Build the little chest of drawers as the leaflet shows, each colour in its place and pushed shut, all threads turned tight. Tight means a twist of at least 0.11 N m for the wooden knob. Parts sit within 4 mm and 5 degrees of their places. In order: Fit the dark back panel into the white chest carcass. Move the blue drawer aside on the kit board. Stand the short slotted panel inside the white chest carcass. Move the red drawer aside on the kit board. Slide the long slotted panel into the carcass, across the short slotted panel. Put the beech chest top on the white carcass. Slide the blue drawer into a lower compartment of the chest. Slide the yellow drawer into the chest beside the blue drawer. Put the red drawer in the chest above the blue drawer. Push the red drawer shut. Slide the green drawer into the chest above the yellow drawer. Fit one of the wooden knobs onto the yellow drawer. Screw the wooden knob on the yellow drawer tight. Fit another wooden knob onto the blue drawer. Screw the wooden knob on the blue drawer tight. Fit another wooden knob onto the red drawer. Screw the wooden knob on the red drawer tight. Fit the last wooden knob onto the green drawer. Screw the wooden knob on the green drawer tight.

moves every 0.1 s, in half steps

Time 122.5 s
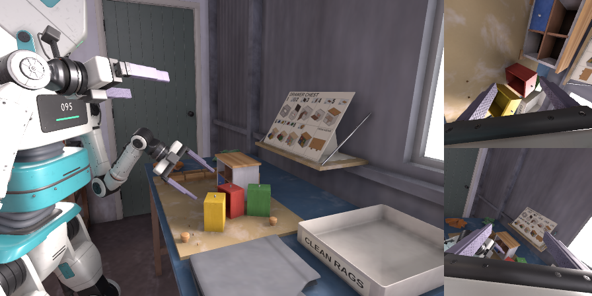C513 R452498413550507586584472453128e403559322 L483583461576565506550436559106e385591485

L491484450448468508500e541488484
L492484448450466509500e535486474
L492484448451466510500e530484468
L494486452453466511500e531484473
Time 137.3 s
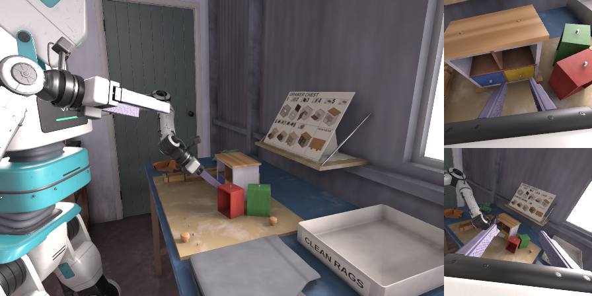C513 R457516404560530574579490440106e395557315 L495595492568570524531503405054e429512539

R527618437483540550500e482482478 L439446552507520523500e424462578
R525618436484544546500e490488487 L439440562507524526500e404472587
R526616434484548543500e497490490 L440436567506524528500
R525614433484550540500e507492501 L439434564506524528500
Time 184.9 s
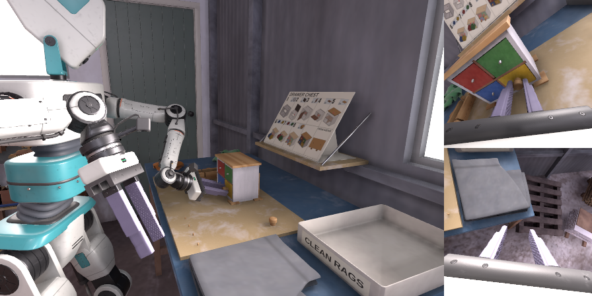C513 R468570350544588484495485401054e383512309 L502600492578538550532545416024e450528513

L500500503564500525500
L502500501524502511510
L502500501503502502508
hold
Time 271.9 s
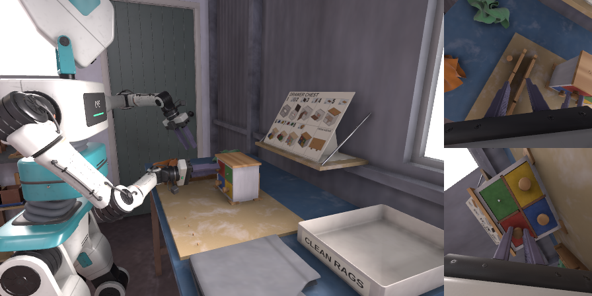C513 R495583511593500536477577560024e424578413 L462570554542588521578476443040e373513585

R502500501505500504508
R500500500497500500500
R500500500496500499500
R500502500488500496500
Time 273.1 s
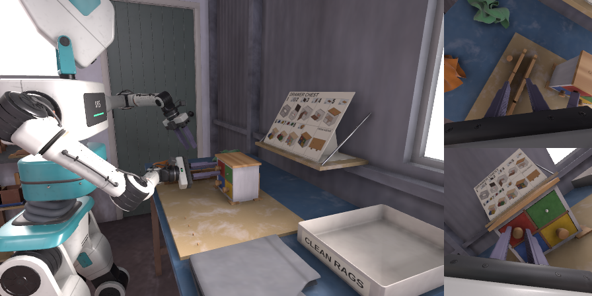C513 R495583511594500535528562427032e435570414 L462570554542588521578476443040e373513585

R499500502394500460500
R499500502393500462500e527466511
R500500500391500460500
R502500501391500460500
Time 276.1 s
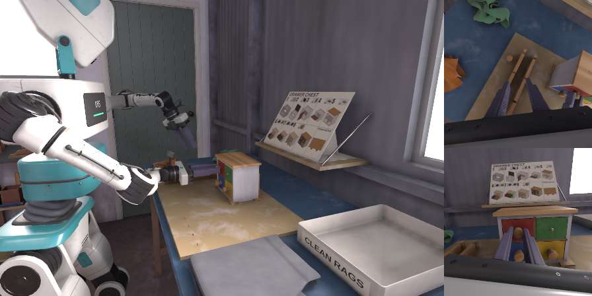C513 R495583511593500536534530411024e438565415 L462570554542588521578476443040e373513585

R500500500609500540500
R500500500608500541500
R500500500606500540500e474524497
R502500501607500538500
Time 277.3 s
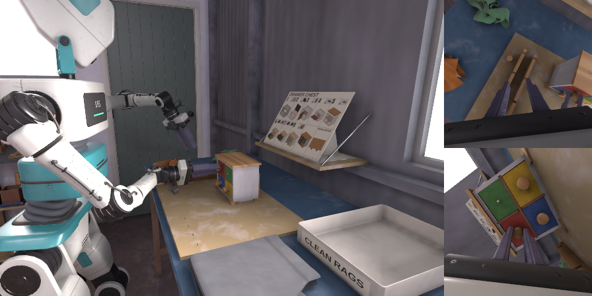C513 R495583511593500536477576560024e423578413 L462570554542588521578476443040e373513585

hold
R500500500490500497500
R500498500451500482500
R500500500412500467500
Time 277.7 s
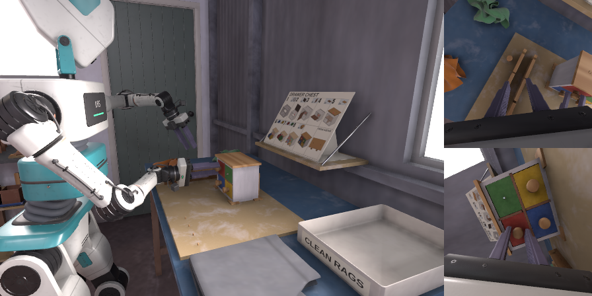C513 R495583511593500536482587546033e424577413 L462570554542588521578476443040e373513585

R500500500396500461500e531480499
R501500498394500460500
R500498500392500459500
R500500500391500460500e529474505
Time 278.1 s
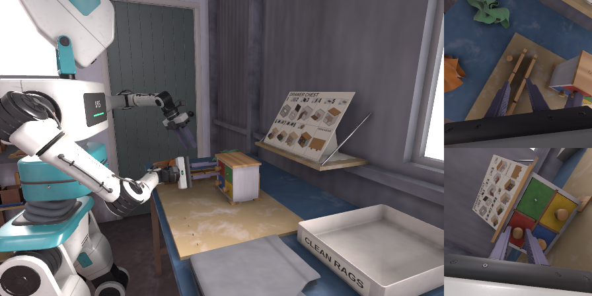C513 R495583511593500536516590459033e431573413 L462570554542588521578476443040e373513585

R499500502391500460500
R500500500393500462500
R500500500393500462500
R499498502392500459500e529466512
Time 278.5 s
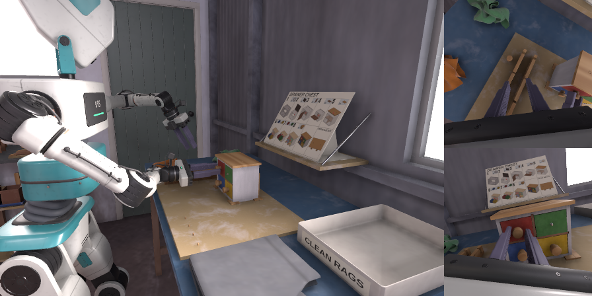C513 R495583511593500536535523409033e437567414 L462570554542588521578476443040e373513585

R500498503392500459500
R502500501391500460500
R500502500393500462500
R500500500393500462500e522460517
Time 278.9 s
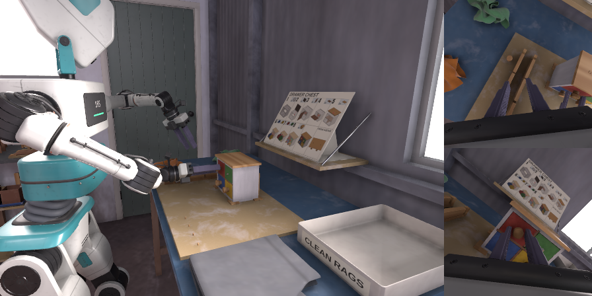C513 R495583512593500536528440425033e442559417 L462570554542588521578476443040e373513585

R500500500391500460500
R500500500391500460500
R500500500393500462500
R500500500402500463487
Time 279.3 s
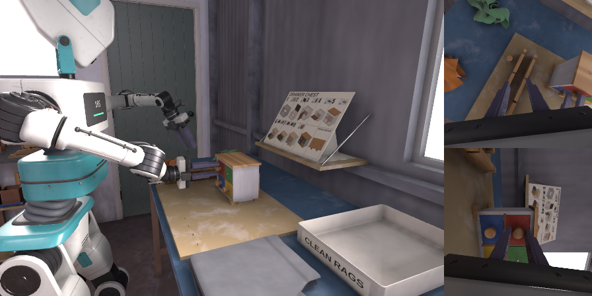C513 R495583511593500536502400495033e446550421 L462570554542588521578476443040e373513585

R500500500439500477500
R500500500478502493500
hold
R500500500502500501500
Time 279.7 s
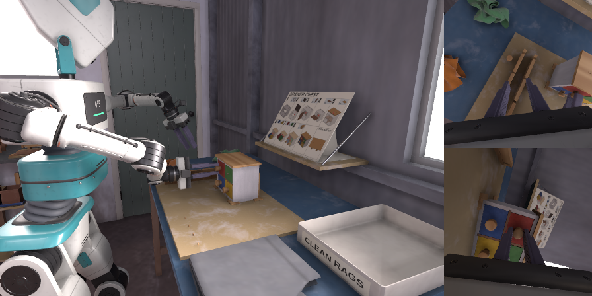C513 R495583511594500535495401514024e447547424 L462570554542588521578476443040e373513585

hold
R500500500500500500495
R500500500500500500500
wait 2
R502500501546500519500
R502500501592500534500e492532484
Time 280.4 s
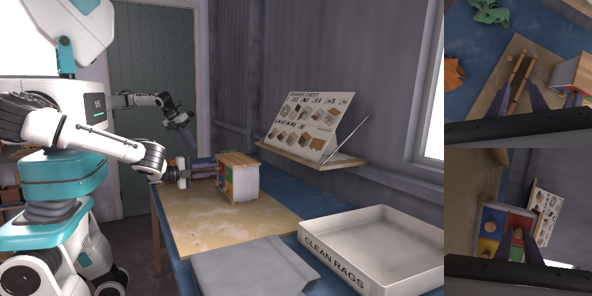C513 R495583512594500535501400499024e446549422 L462570554542588521578476443040e373513585

R500500500607500538500
R500500500607500538500
R501500498607500538500
R501500498609500540500
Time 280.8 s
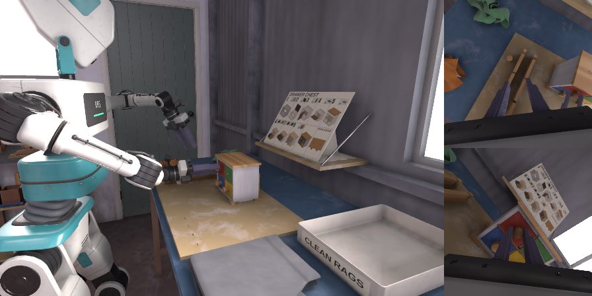C513 R495583512594500535525428435024e443558418 L462570554542588521578476443040e373513585

R501500498609500540500
R502500501606500540500e479530488
R502500501606500540500
R502500501609500540500
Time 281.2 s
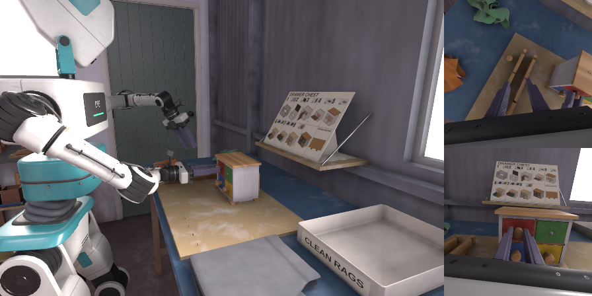C513 R495583511593501535535519408024e438566415 L462570554542588521578476443040e373513585

R503500500609500540500
R503500500609500540500e477526494
R502500501609500540500
R502500501606500540500
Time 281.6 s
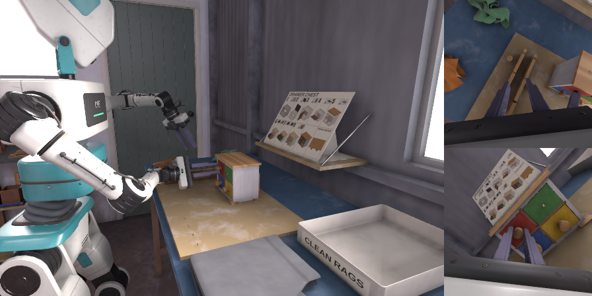C513 R495583511593500536517588456024e432572413 L461570554542588521578476443040e373513585

R502500501608500541500
R502500501608500541500e474518500
R502502501608500541500
R502502501600500538500
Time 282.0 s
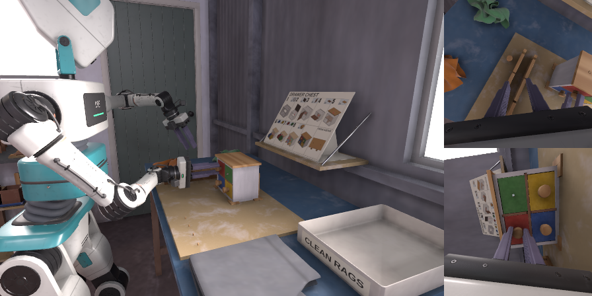C513 R495583511593500536490596525024e425577413 L462570554542588521578476443040e373513585

R503502500564500525500
R503502500527500511510
R502502501505500504508
R500502500497500500500
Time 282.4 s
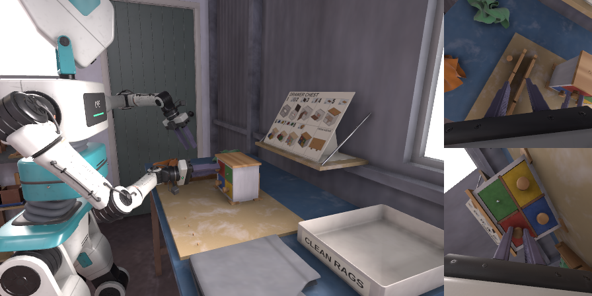C513 R495583511593500536477576561024e423579413 L462570554542588521578476443040e373513585

R500500500496500499500
R500500500488500496500
R500500500451500482500e518488499
R500500500412500467500
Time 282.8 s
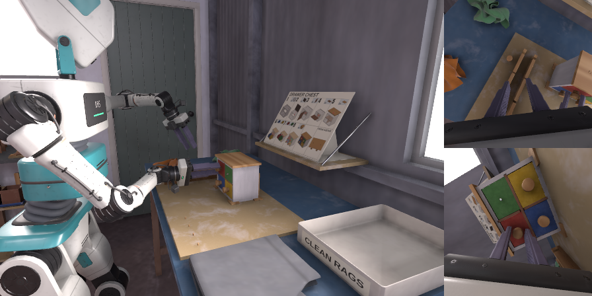C513 R495583511593500536480582553032e425577413 L462570554542588521578476443040e373513585

R500500500396500461500
R500500500393500462500e530480501
R500498500391500460500
R500500500392500459500
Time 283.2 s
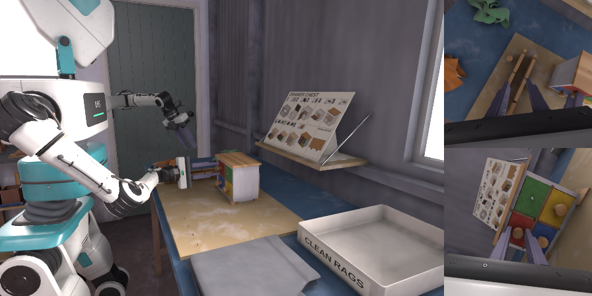C513 R495583511593500536512594468032e431573413 L462570554542588521578476443040e373513585

R499500502392500459500e528472507
R500498500391500460500
R500498500393500462500
R500500500394500460500
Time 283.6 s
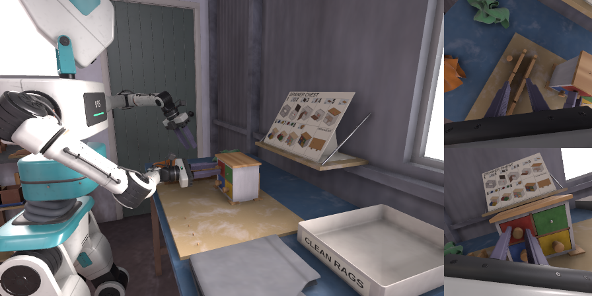C513 R495583511593500536534534412032e437567414 L462570554542588521578476443040e373513585

R500500503392500459500e526464515
R500500503391500460500
R500500500393500462500
R500500500393500462500
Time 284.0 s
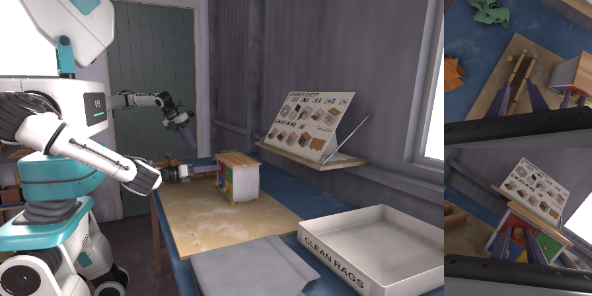C513 R495583512593500536531449420032e442559417 L462570554542588521578476443040e373513585

R500500500391500460500
R500502500392500459500e519456525
R499502502394500460500
R500500500400502465488
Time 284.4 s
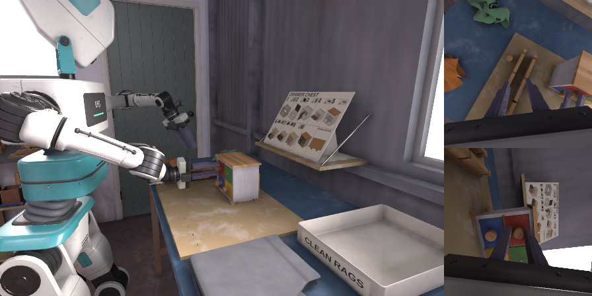C513 R495583512593499536508403476032e446550422 L462570554542588521578476443040e373513585

R500500500438502479500
R500500500478500493500
hold
hold
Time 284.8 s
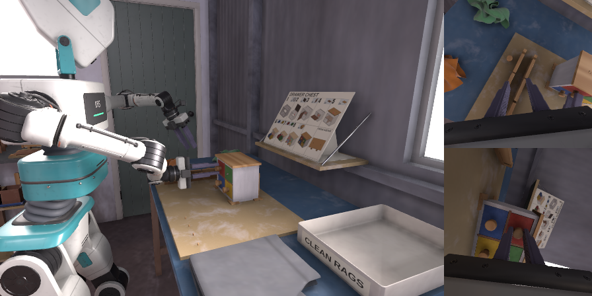C513 R495583512593500535495401514024e447547424 L462570554542588521578476443040e373513585

hold
R500500500502500501495
hold
R500500500500500500500
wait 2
R502500501546500516500
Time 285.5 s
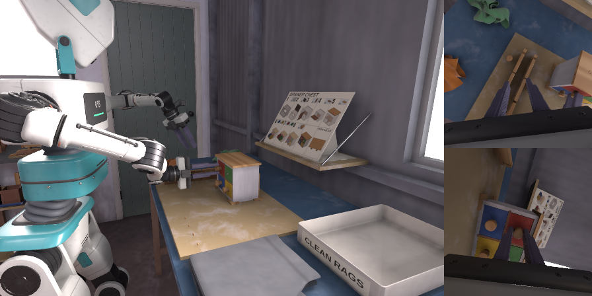C513 R495583512594500535497400509024e447547424 L462570554542588521578476443040e373513585

R502500501592500534500
R503500500606500540500
R503500500606500540500
R503500500609500540500
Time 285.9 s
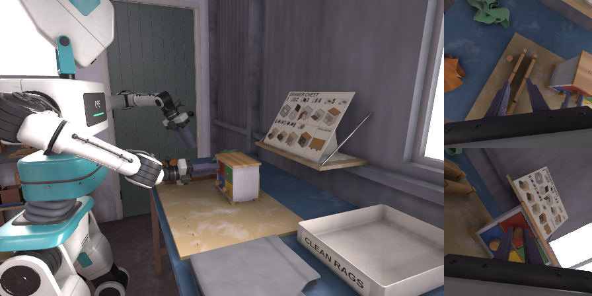C513 R495583512594500535525428435024e444556419 L462570554542588521578476443040e373513585

R503500500609500540500e482534484
R503500500607500538500
R503500500608500541500
R503500500608500541500
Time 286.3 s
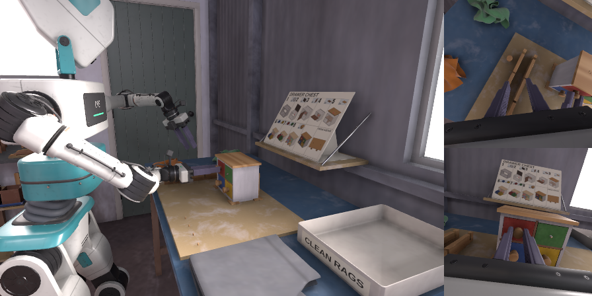C513 R495583512593501536536508407024e439564415 L462570554542588521578476443040e373513585

R503500500609500540500
R503500500607500538500e475526493
R503500500606500540500
R503500500608500541500
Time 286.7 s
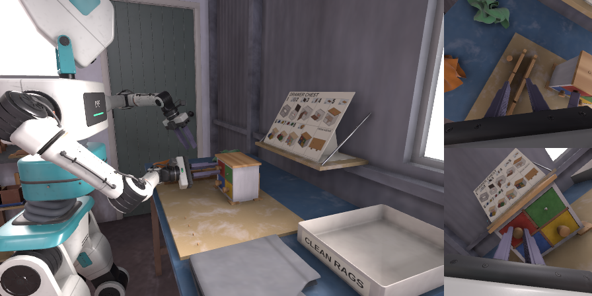C513 R495583511593500536521582446024e433571413 L462570554542588521578476443040e373513585

R502502501609502540500e473524499
R502500501608502541500
R502500501608500541500
R502500501609500540500
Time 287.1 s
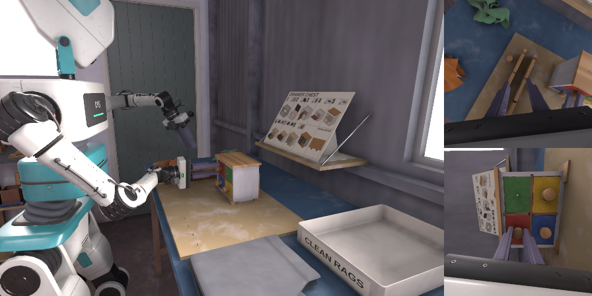C513 R495583511593500536491596525024e427576413 L462570554542588521578476443040e373513585

R502500501602500539500e478512503
R502500501564500525500
R502500501525500510510
R502500501506500502508
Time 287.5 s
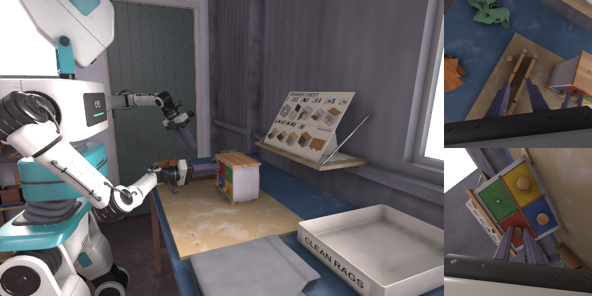C513 R495583511593500536477577560024e423578413 L462570554542588521578476443040e373513585

R502500501498500499500
R502500501496500499500
R502500501488500496500
R499500502451500482500
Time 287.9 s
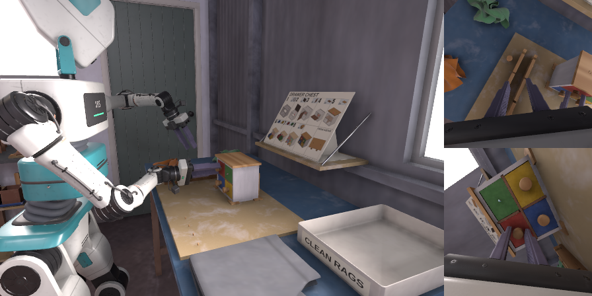C513 R496583512593500535480582553032e424578413 L462570554542588521578476443040e373513585

R497500500411500468500
R500500500396500461500
R500500500393500462500e532478497
R500500500391500460500
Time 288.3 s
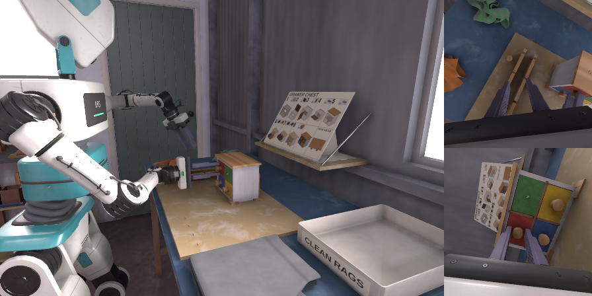C513 R495583512593500536508597478032e429574413 L462570554542588521578476443040e373513585

R500498500391500460500
R500500500391500460500
R500500500392500459500e531470506
R500500500394500460500
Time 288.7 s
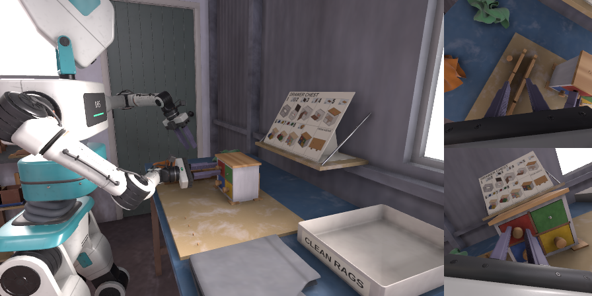C513 R495583511594499535532544416032e435569414 L462570554542588521578476443040e373513585

R499498502393500462500
R499500502391500460500
R502500501391500460500e527462514
R502500501393500462500
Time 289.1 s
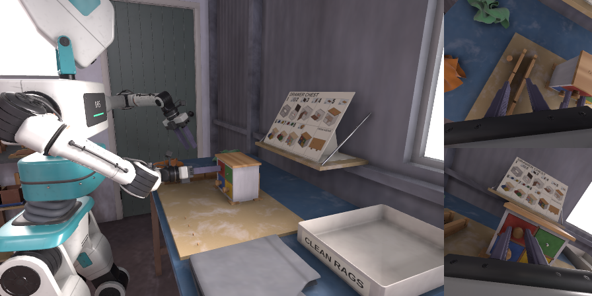C513 R495583512594500535532458415032e441562416 L462570554542588521578476443040e373513585

R499500502393500462500
R497500500393500462500
R500500500391500460500
R502500501391500460500e514454524
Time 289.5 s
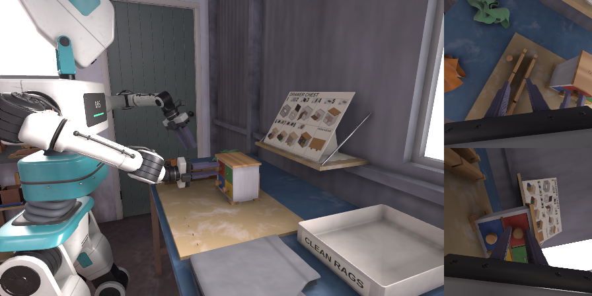C513 R495583512593500536509403476032e445553420 L462570554542588521578476443040e373513585

R500500500402500463483
R500500500439500477500
hold
R500502500497502500500
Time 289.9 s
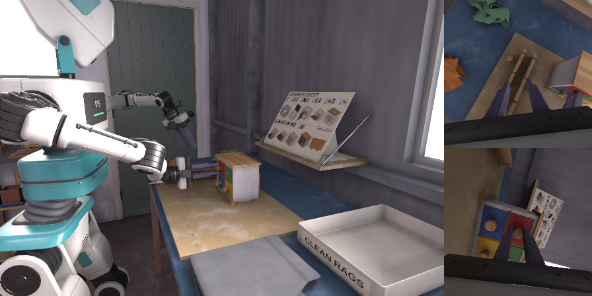C513 R495583512593500536495401513024e447547423 L462570554542588521578476443040e373513585

hold
hold
R500500500508500503500
R500500500545500517500
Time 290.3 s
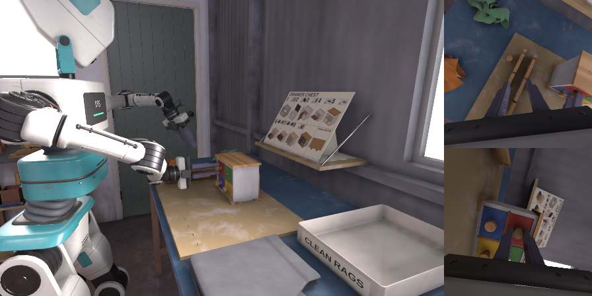C513 R495583512594500535497400506024e446548423 L462570554542588521578476443040e373513585

R502500501587498532500
R503500500604498539500
R503500500608500541500
R503500500608500541500
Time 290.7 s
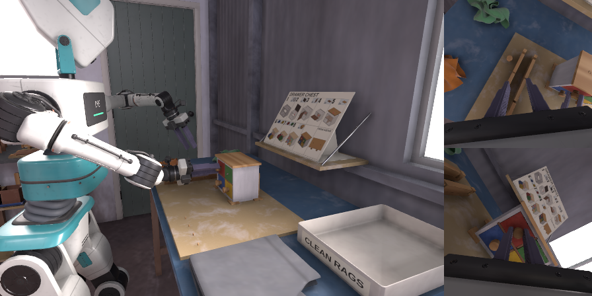C513 R495583512594500535525429435024e443556419 L462570554542588521578476443040e373513585

R502500501609500540500e482534484
R503500500609500540500
R502500501606500540500
R503500500606500540500
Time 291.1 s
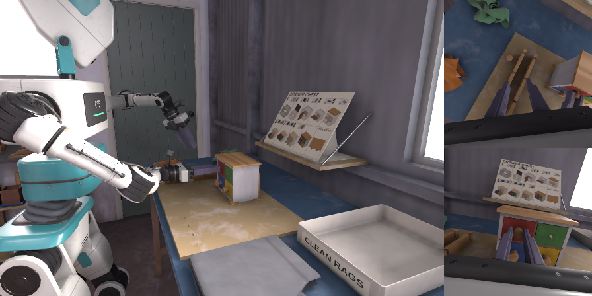C513 R495583512594501535535508407024e439564415 L462570554542588521578476443040e373513585

R503500500609500540500e477528490
R503500500609500540500
R502500501609500540500
R502500501609500540500
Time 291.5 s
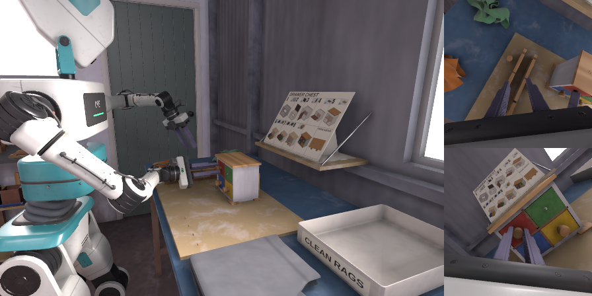C513 R495583512593500536520582447024e433571413 L462570554542588521578476443040e373513585

R502500501607500538500e474520497
R502500501608500541500
R502502501608500541500
R502502501609500540500
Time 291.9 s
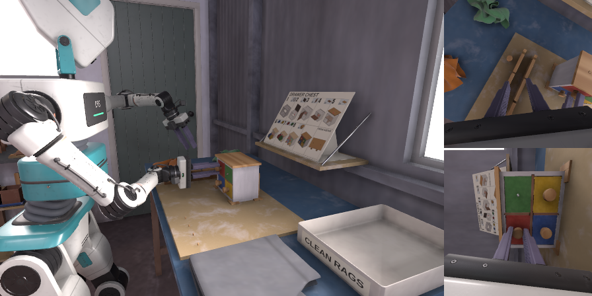C513 R496583512593500536491597524025e427576413 L462570554542588521578476443040e373513585

R500502500603500537500e478514503
R500502500567500527500
R500502500529500512500
hold
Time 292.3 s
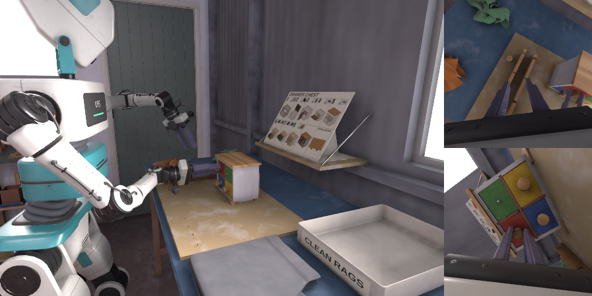C513 R496583511593500535477577560024e423578413 L462570554542588521578476443040e373513585

hold
R500500500502500501516
hold
hold
hold
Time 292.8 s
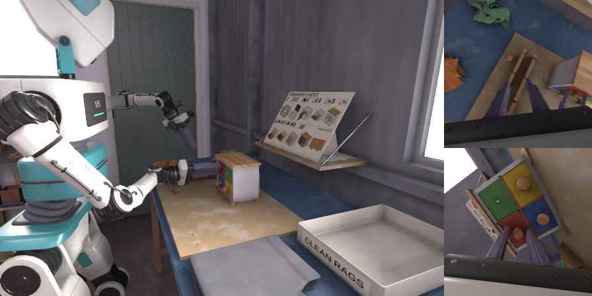C513 R496583511593500535477576561040e423578413 L462570554542588521578476443040e373513585

hold
hold
R493500499 L503504505496496502512
R484500495 L509510512492488504500
R474500485497500500500 L517520521488478506500
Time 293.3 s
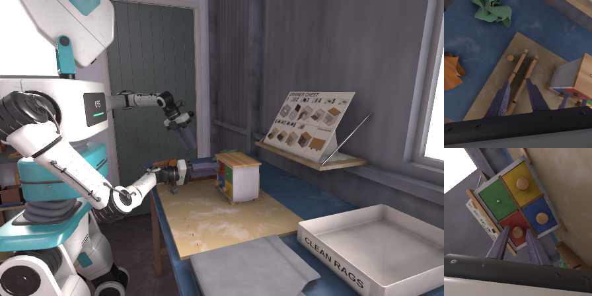C513 R494583511593500536477576561040e422579413 L462571555540589520581475447040e374513585

R467500471492500501500 L523530529483470509500
R467498451478500503500 L532540537477462513500
R476494430466500504500 L537544544475454516500
R490494409453500504500e516506424 L538544545476450517500
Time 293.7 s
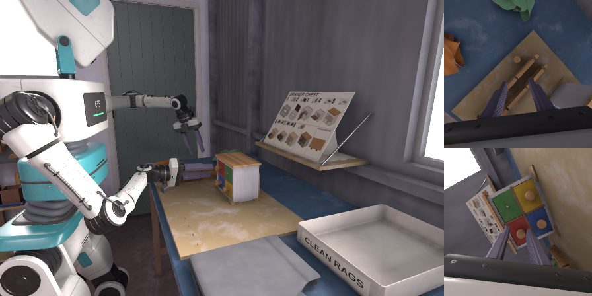C513 R487583501593508535475584548040e421583402 L469579563526596514595477477052e382514583

R501492394444500504500e529494418 L538544545478450518500
R506490388439498506500e533484419 L537546547481450518500
R508488387438496507500e535476420 L535544546484452518500
R508488387438494507500e537468420 L530548539486458517500
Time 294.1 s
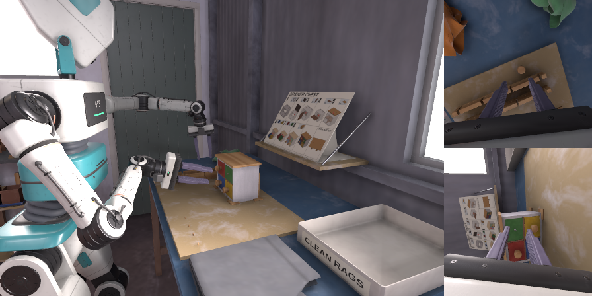C513 R488581477592527530470595507040e428580383 L477589573508600504598491517052e397516579

R508490387439490510500 L525550533492466514500
R506490385440488512500 L516548522497478508500
R506488385440486512500 L509542512498488503500
R506486385442482513500 L503530505
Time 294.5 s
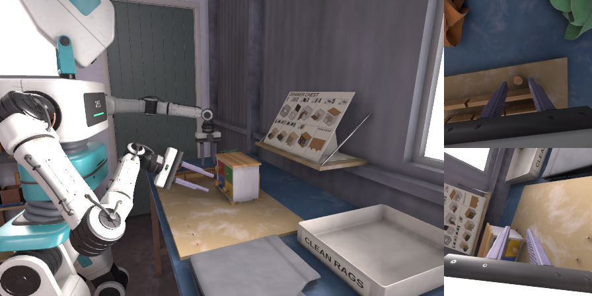C513 R489579452586546522465585461040e435570365 L481600577500600499594500535052e407520573

R507488384443480514500 L502518504
R506488382444478517500 L500508503
R503488386445474518500
R503488386448472518500 L500500500
